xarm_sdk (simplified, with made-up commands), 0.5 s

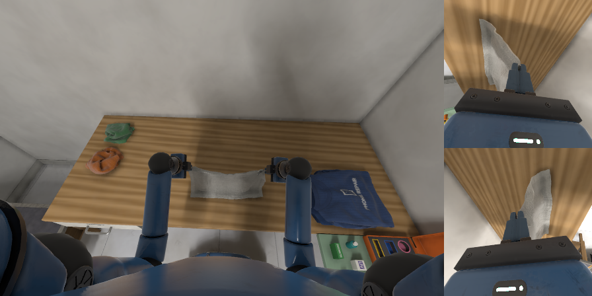R 490 -182 1055, 43 20 -88, -90 3 -43, 3. L 489 174 1055, 44 -19 -88, 90 5 44, 4. Base. Head 3 54. Camera 103 4 1757, 58 3 -81, 5 -100 0
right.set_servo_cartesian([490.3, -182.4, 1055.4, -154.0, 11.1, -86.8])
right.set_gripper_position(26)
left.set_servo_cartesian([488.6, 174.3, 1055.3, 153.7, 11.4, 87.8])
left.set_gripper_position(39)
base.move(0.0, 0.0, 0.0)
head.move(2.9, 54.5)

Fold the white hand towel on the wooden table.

right.set_servo_cartesian([543.8, -181.7, 1019.8, -153.9, 11.0, -86.9])
right.set_gripper_position(11)
left.set_servo_cartesian([542.1, 174.6, 1019.8, 153.6, 11.3, 87.8])
left.set_gripper_position(23)
base.move(-0.2, 0.0, 0.0)
head.move(2.8, 54.4)
